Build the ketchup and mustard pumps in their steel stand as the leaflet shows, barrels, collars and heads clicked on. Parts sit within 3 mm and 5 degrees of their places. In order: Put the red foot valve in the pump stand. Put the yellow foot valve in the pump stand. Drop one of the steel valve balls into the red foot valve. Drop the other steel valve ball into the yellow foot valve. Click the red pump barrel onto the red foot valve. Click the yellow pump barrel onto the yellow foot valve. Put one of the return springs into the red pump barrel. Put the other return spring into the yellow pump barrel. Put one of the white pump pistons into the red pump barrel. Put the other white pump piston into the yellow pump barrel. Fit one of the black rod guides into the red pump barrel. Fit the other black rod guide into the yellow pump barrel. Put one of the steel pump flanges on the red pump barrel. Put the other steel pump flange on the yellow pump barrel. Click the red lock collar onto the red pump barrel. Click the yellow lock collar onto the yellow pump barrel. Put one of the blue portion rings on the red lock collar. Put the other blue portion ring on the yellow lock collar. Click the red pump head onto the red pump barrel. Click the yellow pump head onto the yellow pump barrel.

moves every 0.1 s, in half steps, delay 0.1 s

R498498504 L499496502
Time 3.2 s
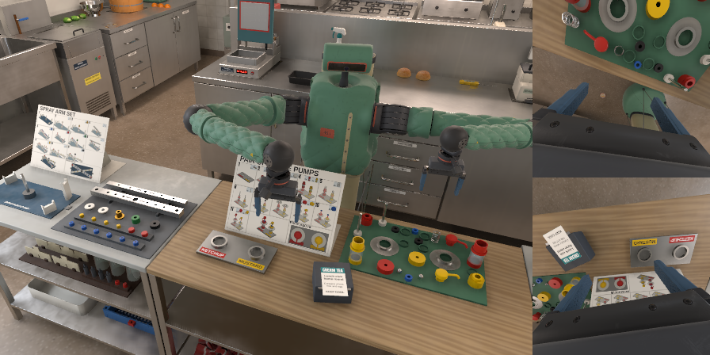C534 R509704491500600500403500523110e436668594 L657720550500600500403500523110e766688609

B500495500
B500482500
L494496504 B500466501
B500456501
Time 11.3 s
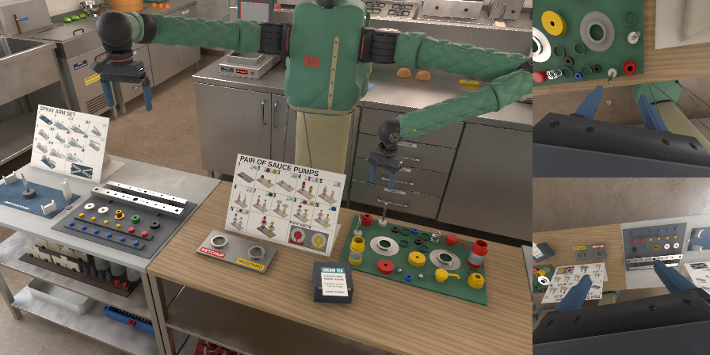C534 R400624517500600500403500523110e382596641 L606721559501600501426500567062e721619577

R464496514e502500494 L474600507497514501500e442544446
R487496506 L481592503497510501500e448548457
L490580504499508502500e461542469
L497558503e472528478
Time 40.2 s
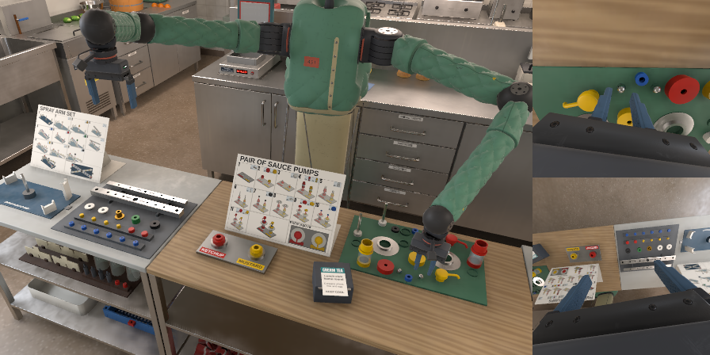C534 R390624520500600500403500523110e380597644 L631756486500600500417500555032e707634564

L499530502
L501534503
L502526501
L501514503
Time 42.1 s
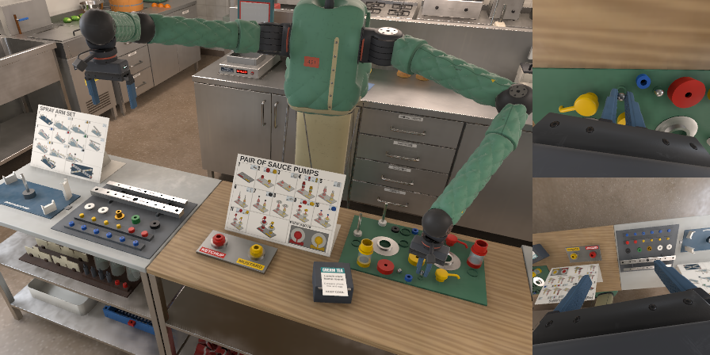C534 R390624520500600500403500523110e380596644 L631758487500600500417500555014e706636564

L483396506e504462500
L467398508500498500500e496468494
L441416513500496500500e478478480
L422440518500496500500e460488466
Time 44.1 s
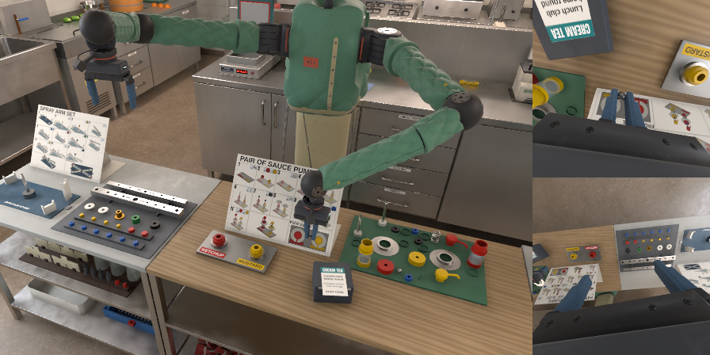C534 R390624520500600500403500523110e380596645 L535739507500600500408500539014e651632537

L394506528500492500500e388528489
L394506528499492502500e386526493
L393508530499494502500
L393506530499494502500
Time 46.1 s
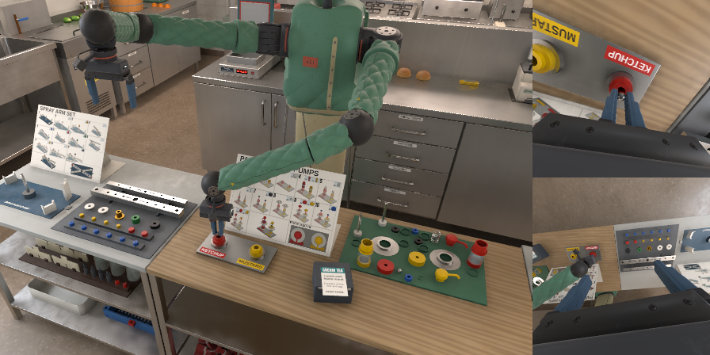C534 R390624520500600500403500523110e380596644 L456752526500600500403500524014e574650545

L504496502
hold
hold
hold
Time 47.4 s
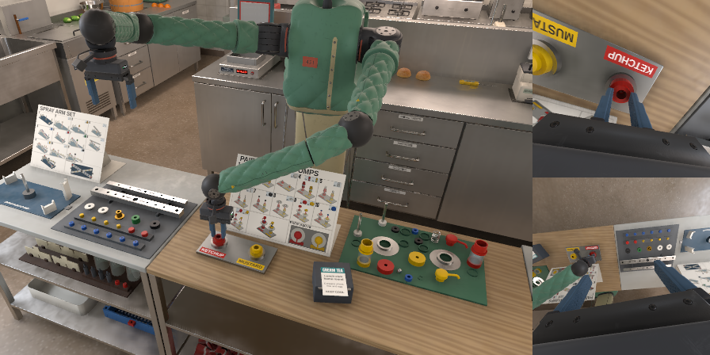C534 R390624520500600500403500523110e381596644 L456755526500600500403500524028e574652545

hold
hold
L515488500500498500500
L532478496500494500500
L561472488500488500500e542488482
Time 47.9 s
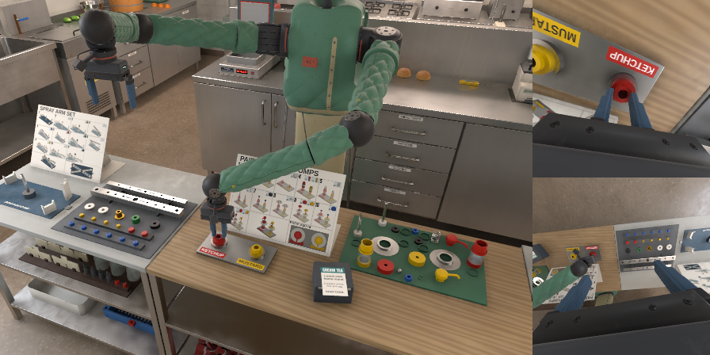C534 R390624520500600500403500523110e381596644 L458754526500600500403500522028e575652545

L587474481500482500504e562482475
L604476477500478500500
L610480480500478500500
L613480477500478500500e590492480
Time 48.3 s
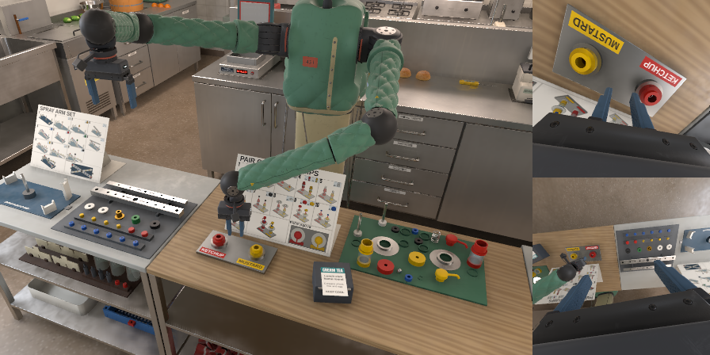C534 R390624520500600500403500523110e381596644 L476749522500600499400500510032e590646539

L610480478500478500500e590488485
L610480478500478500500e589490489
L612482479503478499500e589492493
L609482477503478499500e581492496
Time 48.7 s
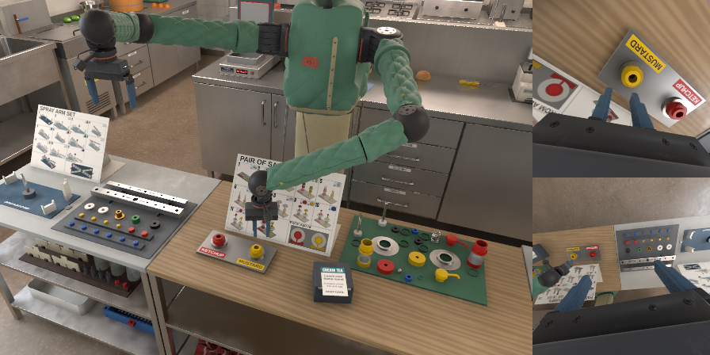C534 R390624520500600500403500523110e380596644 L498746517500600499400499494032e613642535

L611482476500478500500e584494500
L613482477500476500500e589492504
L612484479500476500500e586492507
L612482479501478498500e584492510
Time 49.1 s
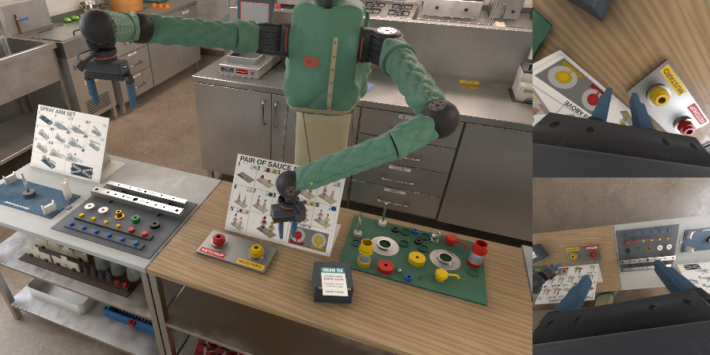C534 R390624520500600500403500523110e380596644 L521742512499600500403499477032e634638534

L612482479501478498500e581496513
L606480478500478500500e578494516
L610484478500478500500e579492519
L612482479500478500500e582490522
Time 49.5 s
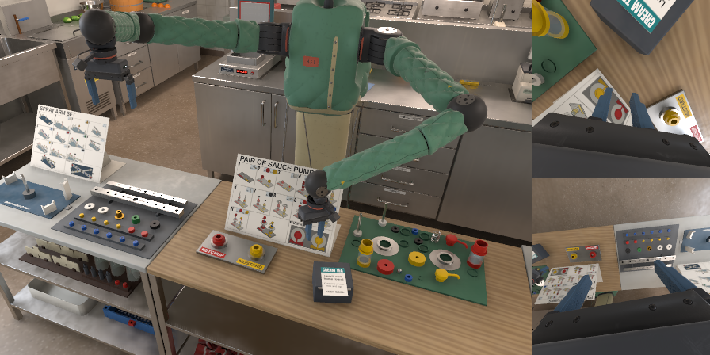C534 R390624520500600500403500523110e380596645 L544739508500600499408500462032e655634538

L610482478500478500500e576492525
L609482477500478500500e571494527
L609482477500478500500e572496531
L610486480500478500500e567500532
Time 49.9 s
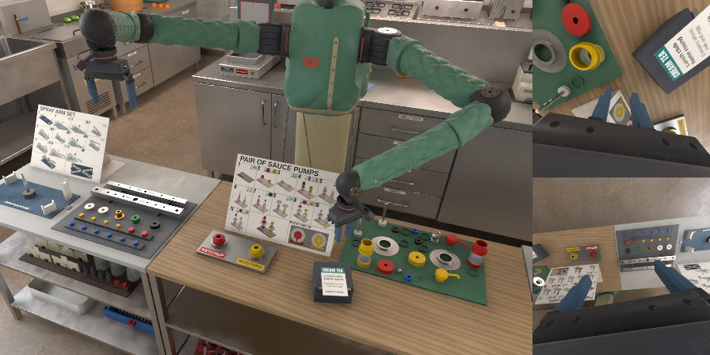C534 R390624520500600500403500523110e380596644 L567736503500600499415499447032e674630544

L610486478500478500500e566496533
L610488480501478498500e562498534
L609486477501478498500e557496534
L610490478502476501500e555498535
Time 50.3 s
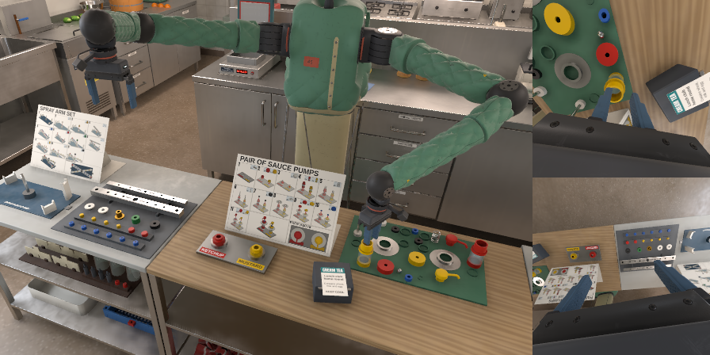C534 R390624520500600500403500523110e380596645 L590733498500600499425500434032e691629553

L608494479502478501500e547498532
L591504483500482500500
L570518487498486499500
L542546491500492500500
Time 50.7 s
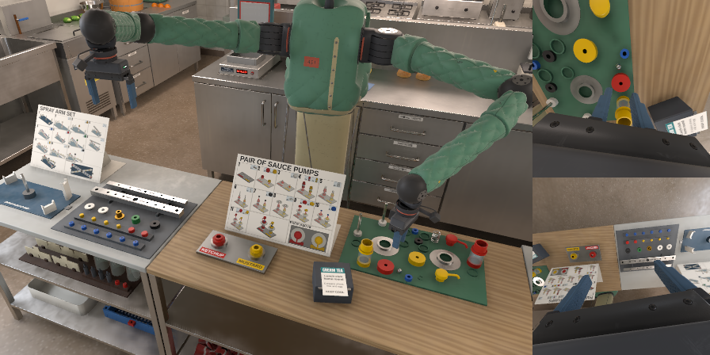C534 R390624520500600500403500523110e380596644 L610734494500600500435500424032e704627561

L523570496500496500500
L511588500e469542481
L504582500e462538476
L504560502
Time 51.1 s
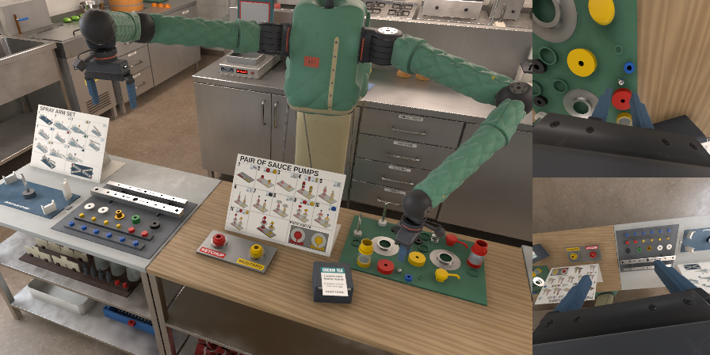C534 R390624520500600500403500523110e380596644 L615749493500600500437500422032e704633562

L502536505
L501512503
hold
L501498503500498500500
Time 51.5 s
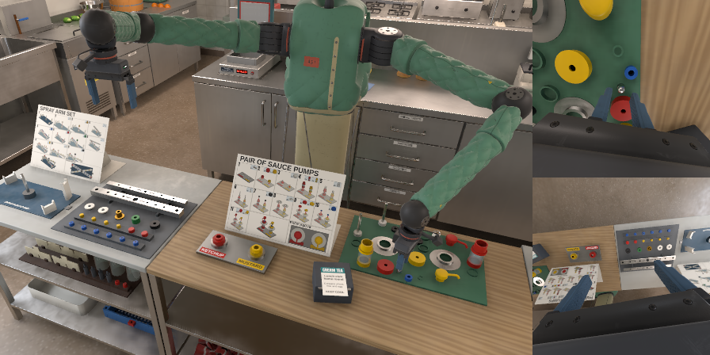C534 R390624520500600500403500523110e380596644 L615756493500600500437500422032e702637561

hold
hold
L502514501
L502530501
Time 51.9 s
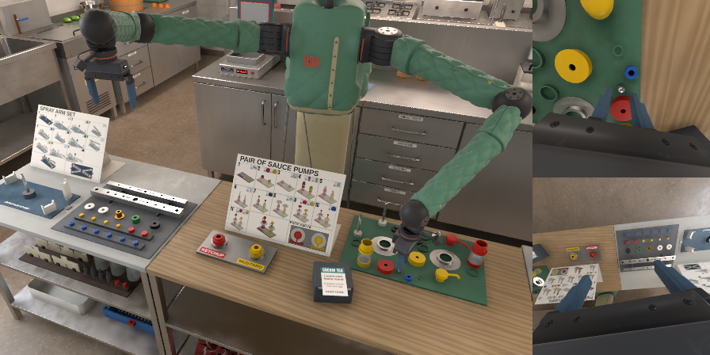C534 R390624520500600500403500523110e380596644 L615756493500600500438500422032e702637561

L502536501
L502526501
L502514501
hold
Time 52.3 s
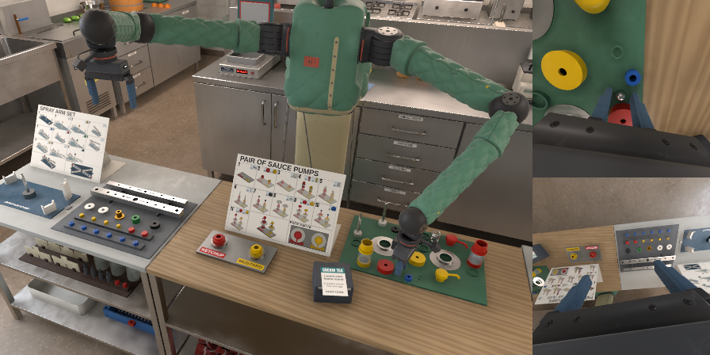C534 R390624520500600500403500523110e380596644 L615764493500600500438500422032e700641560

hold
L501496503500500500475
hold
hold
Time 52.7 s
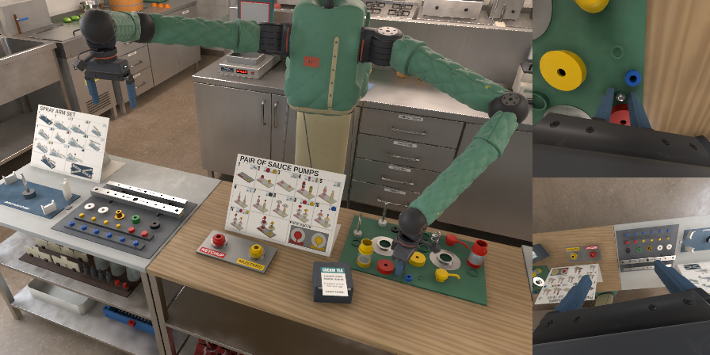C534 R390624520500600500403500523110e380596644 L615764493500600500438500422016e700641560

hold
hold
hold
L501480503e490492492
L501458503
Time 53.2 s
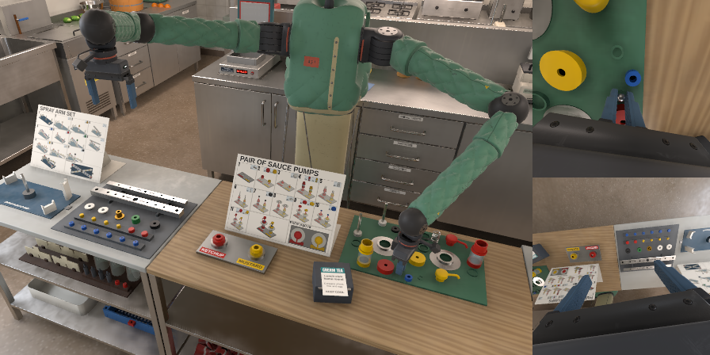C534 R390624520500600500403500523110e380596644 L615764493500600500438500422014e700641560

L499426502
L499408502500502500500
L488394504500504500500e503458497
L471400508500506500500
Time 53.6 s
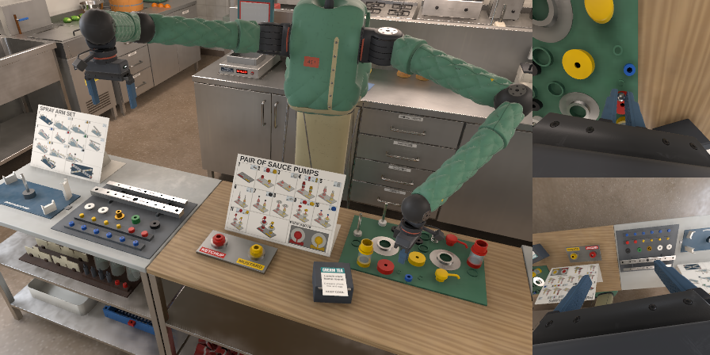C534 R390624520500600500403500523110e380596644 L614748493500600500437500422014e704635562

L449416509500512500500
L428440514501516498500
L409470517501520498500e436500455
L396492518500522500500e420502446
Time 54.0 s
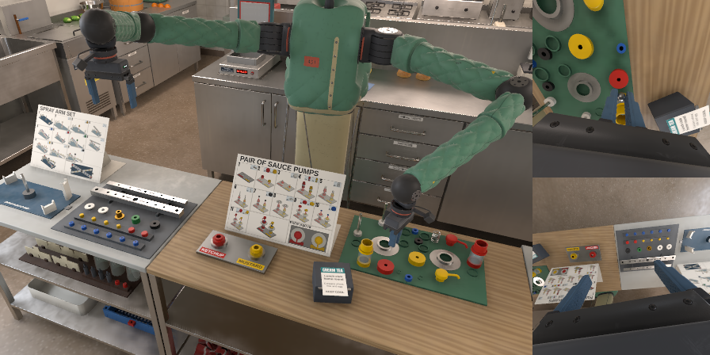C534 R390624520500600500403500523110e380596644 L602733495500600500430500428014e702628560

L393504519500524500500
L393508519500524500500
L392510521501524503500e406518451
L395512520499524502500
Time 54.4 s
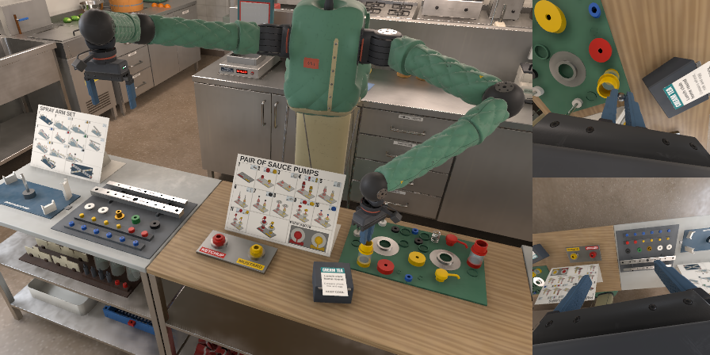C534 R390624520500600500403500523110e381597644 L579734498501600500419501441014e687629550

L395510520499526502500
L392512521500526500500
L393512519500524500500e396520464
L394510517500524500500e394516468
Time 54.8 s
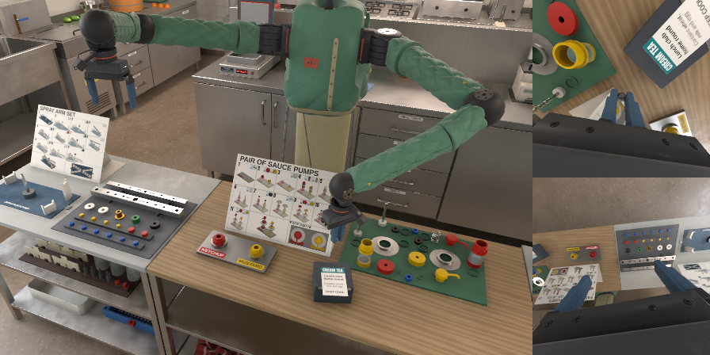C534 R390624520500600500403500523110e380597644 L556737502500600500410501457014e669632542

L393508519499524502500e390524473
L394510522499524502500e392528478
L393510519497524501500e391524482
L397514521498524499500e391528486
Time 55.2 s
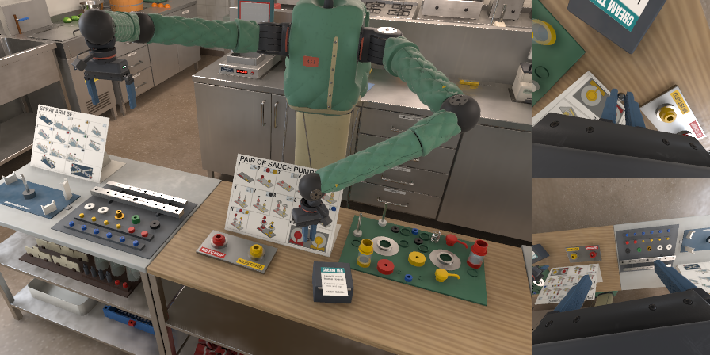C534 R390624520500600500403500523110e380596645 L534740505500600500404500474014e649634536

L391510518500526500500e387528491
L394510517500524500500e383530496
L393512519499524502500e385532501
L397518521499524502500e386536505
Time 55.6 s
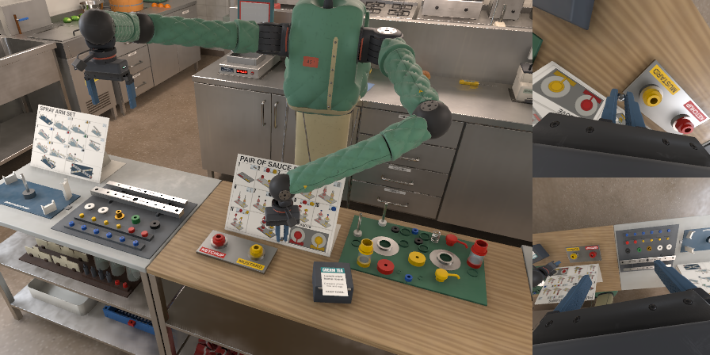C534 R390624520500600500403500523110e380596644 L511743509501600500400501491014e628638534

L409524517499520502500e397540510
L426530513499516502500e406542514
L453530509499510502500
L483526506
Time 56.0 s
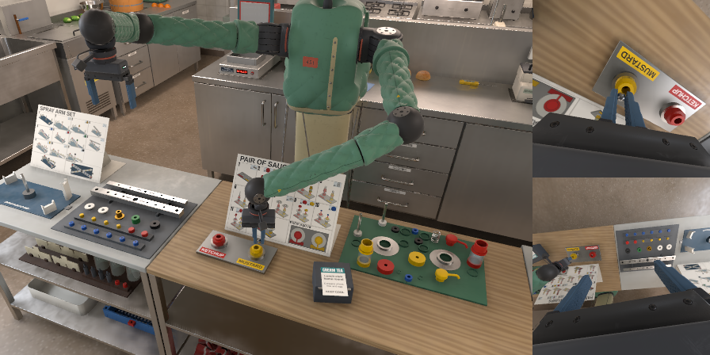C534 R390624520500600500403500523110e380596644 L492749512500600500400500505014e609643535

L502514501497502501500
hold
L502496501500500500500
hold
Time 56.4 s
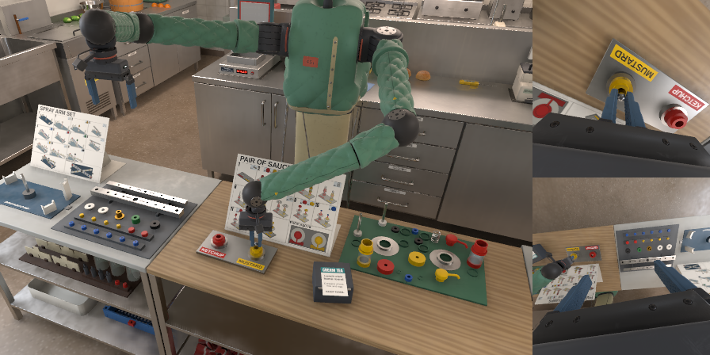C534 R390624520500600500403500523110e380596644 L491752512500600499400500507014e606646536

hold
L502506501
L504516502500500500514
hold
